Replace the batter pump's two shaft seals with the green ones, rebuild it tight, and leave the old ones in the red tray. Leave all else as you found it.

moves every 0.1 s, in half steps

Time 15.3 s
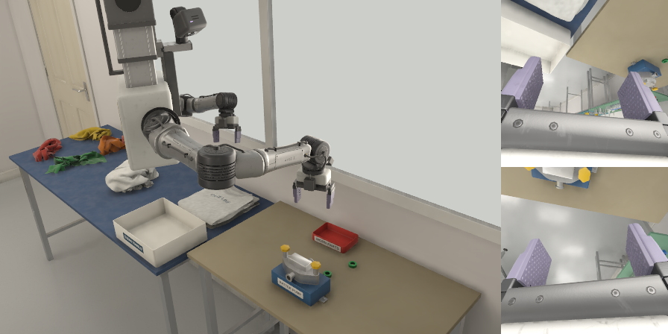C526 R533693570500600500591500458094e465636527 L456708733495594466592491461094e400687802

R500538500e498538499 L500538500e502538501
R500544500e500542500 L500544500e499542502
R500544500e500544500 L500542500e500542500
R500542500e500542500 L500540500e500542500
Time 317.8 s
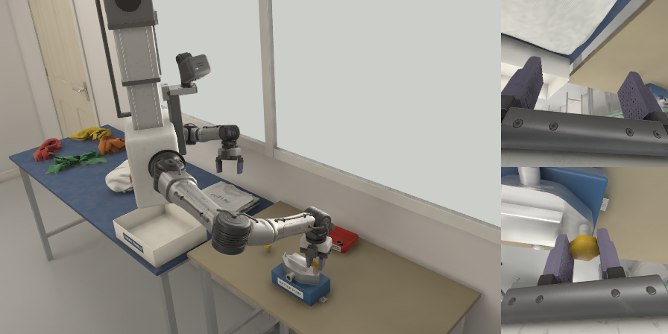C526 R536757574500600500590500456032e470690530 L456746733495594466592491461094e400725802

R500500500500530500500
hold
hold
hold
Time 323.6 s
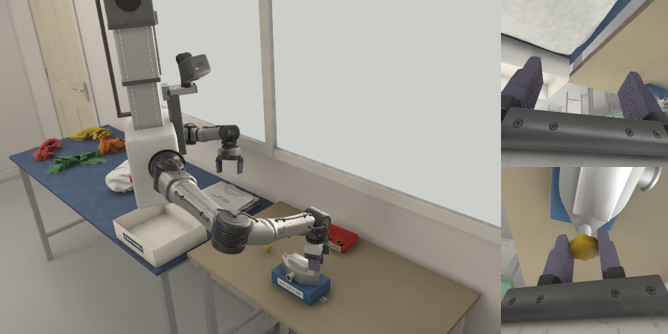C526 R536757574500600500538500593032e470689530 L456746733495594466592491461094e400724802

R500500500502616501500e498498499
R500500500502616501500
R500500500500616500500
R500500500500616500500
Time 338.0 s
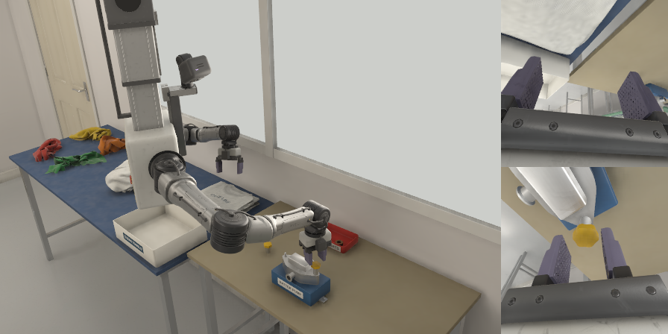C526 R535750575500600500591500541040e469688530 L456746733495594466592491461094e401725802

R464466561500434500500
R446504588499404502500
R435532605499386502500e529506522
R435540607500380500500
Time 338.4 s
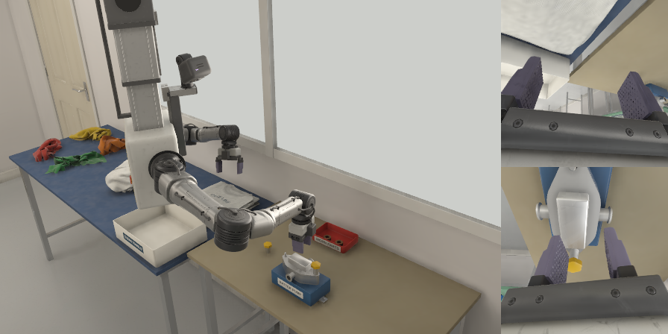C526 R526749590500600500554500584046e471688531 L456746733495594466592491461094e401725802

R436540606500380500500
R433542606499380502500
R435540607500382503500e554522554
R435540607502382501500e558518562
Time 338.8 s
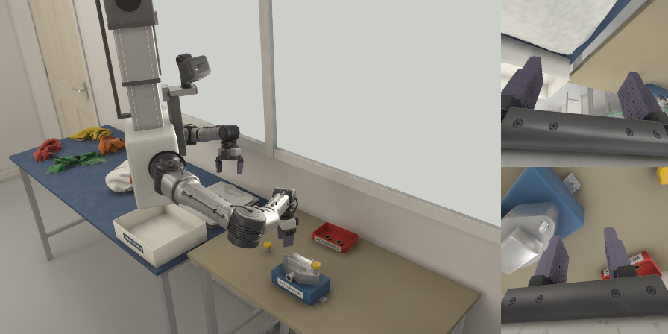C526 R511759615500600499462501593046e481692540 L456746733495594466592491461094e401725802

R436538606502382501500e560520572
R436542603502382501500e559524579
R441548597502392501500
R450554584500406500500
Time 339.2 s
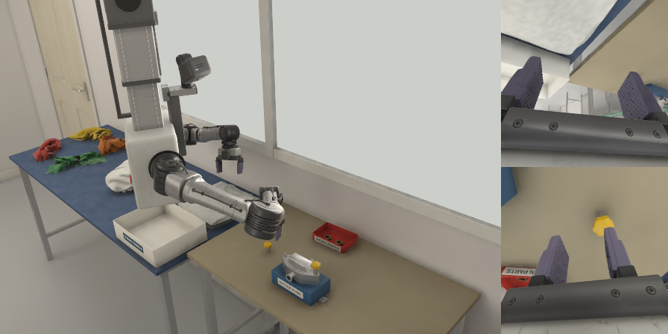C526 R500767633500600500410500545046e493696556 L456746733495594466592491461094e401725802

R466552552500440500500
R486544522500474500500
R497526503500494500500
hold
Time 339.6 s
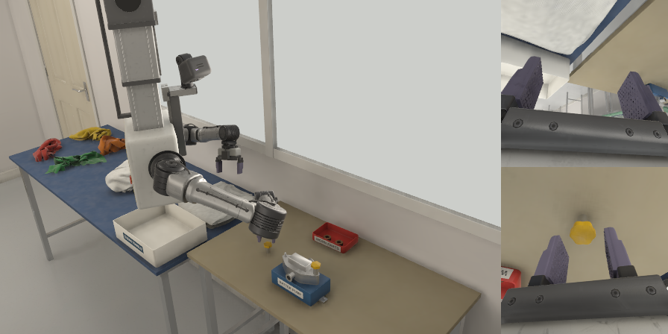C526 R495776641500600499402500518046e497702564 L456746733495594466592491461094e401725802

hold
hold
R501508498
R503516500
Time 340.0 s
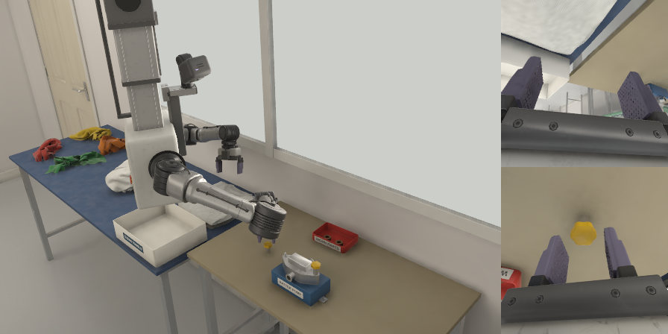C526 R495777640500600499402500518046e496702564 L456746733495594466592491461094e401725802

R503526500
R502530501
R502528501
R500520500
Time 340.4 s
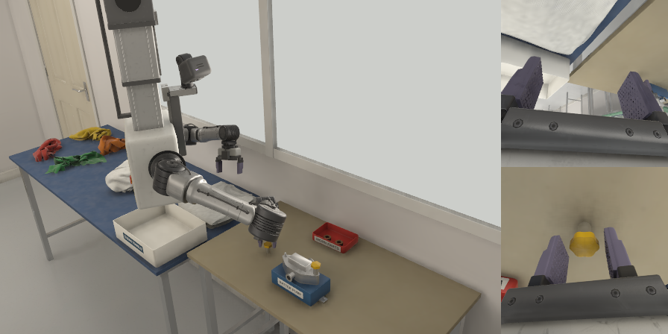C526 R496782641500600499402500518046e496705565 L456746733495594466592491461094e401725802

R500510500
R500504500
hold
R500500500500500500474
hold
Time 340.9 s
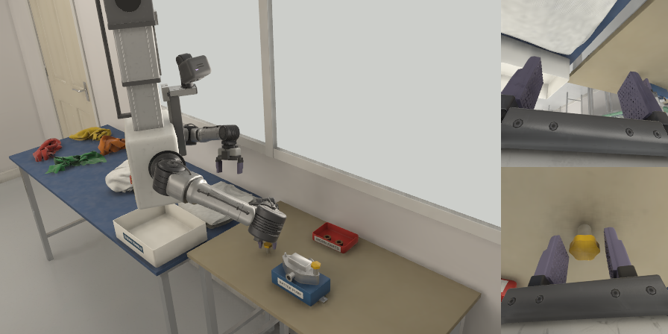C526 R496783641500600499402500518046e496706565 L456746733495594466592491461094e401725802

hold
hold
hold
hold
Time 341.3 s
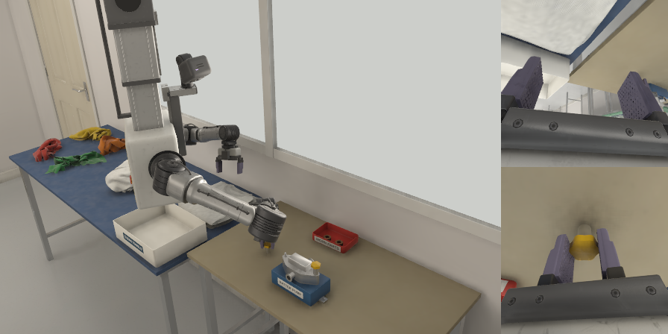C526 R496783641500600499402500518031e496706565 L456746733495594466592491461094e401725802

hold
hold
R502484494500492500500
R506468487500478500500
R514454468500442500500e496450468
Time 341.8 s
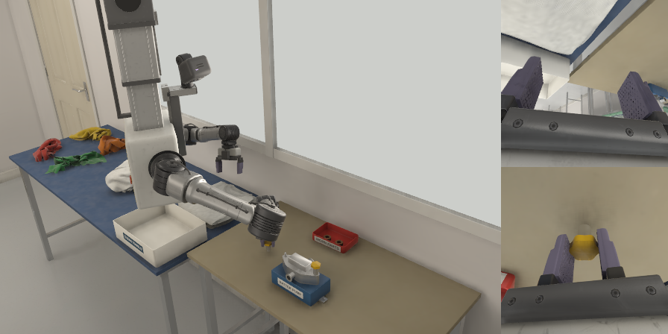C526 R496780640500600500401500512031e496704564 L456746733495594466592491461094e401725802

R520450449500406500500e488438453
R525446437500388500500e478434442
R524446434500384500500e470442440
R522448437499386502500e467448443
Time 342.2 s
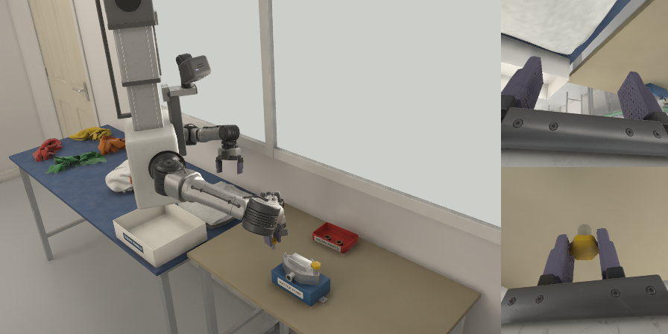C526 R501768626500600500424500435031e492691553 L456746733495594466592491461094e401725802

R523448439499386502500e464450446
R522448440500388500500
R523448439500388500500
R522450440500388500500
